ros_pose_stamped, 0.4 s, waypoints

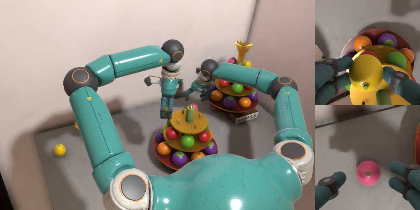R 705 -214 87, 39 -1 -92, -3 -100 0, 55, tips 0 -37 146, 12 36 147, -12 36 147. L 444 17 256, 0 0 -100, 93 -37 0, 35, tips 0 26 145, 12 -26 146, -12 -26 146. Base. Camera -392 331 967, 75 -25 -61, -27 -96 6
right_pose: {position: {x: 0.7050, y: -0.2142, z: 0.0872}, orientation: {x: 0.980, y: -0.016, z: 0.199, w: 0.002}}
right_gripper: {position: 0.0552}
right_thumb: {thumb_x: 0.0000, thumb_y: -0.0367, thumb_z: 0.1457}
right_index: {index_x: 0.0115, index_y: 0.0357, index_z: 0.1467}
right_middle: {middle_x: -0.0115, middle_y: 0.0356, middle_z: 0.1469}
left_pose: {position: {x: 0.4443, y: 0.0170, z: 0.2562}, orientation: {x: -0.829, y: -0.560, z: 0.000, w: 0.001}}
left_gripper: {position: 0.0349}
left_thumb: {thumb_x: 0.0000, thumb_y: 0.0258, thumb_z: 0.1449}
left_index: {index_x: 0.0115, index_y: -0.0262, index_z: 0.1461}
left_middle: {middle_x: -0.0115, middle_y: -0.0261, middle_z: 0.1462}
base: {forward: 0.0000, left: 0.0000, turn_left: 0.000}

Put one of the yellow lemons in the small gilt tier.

right_pose: {position: {x: 0.7059, y: -0.2143, z: 0.0871}, orientation: {x: 0.980, y: -0.013, z: 0.197, w: 0.000}}
right_gripper: {position: 0.0556}
right_thumb: {thumb_x: 0.0000, thumb_y: -0.0371, thumb_z: 0.1459}
right_index: {index_x: 0.0115, index_y: 0.0360, index_z: 0.1468}
right_middle: {middle_x: -0.0115, middle_y: 0.0354, middle_z: 0.1473}
left_pose: {position: {x: 0.4394, y: -0.0295, z: 0.2802}, orientation: {x: -0.829, y: -0.560, z: 0.000, w: -0.001}}
left_gripper: {position: 0.0194}
left_thumb: {thumb_x: 0.0000, thumb_y: 0.0118, thumb_z: 0.1408}
left_index: {index_x: 0.0115, index_y: -0.0152, index_z: 0.1431}
left_middle: {middle_x: -0.0115, middle_y: -0.0140, middle_z: 0.1431}
base: {forward: 0.0005, left: 0.0003, turn_left: 0.000}
